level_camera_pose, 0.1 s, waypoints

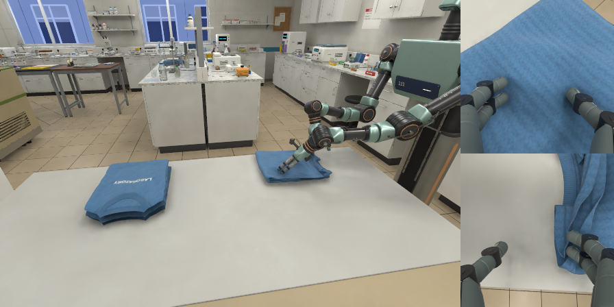R 484 579 1084, 18 89 -41, -98 12 -17, 80, tips 0 -49 146, 12 48 147, -12 48 147. L 267 586 930, -49 82 31, 62 8 78, 80, tips 0 49 145, 12 -48 147, -12 -48 147. Base. Camera 1412, -1 48 88, 100 1 0
R621645521518589459402512483080t500500500i500500500m500500500 L567646483451582531562508578080t500500500i500500500m500500500 B500500500

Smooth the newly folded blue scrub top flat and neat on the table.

R621645521519589459402513483079 L567647482452582531562507578080t500499500
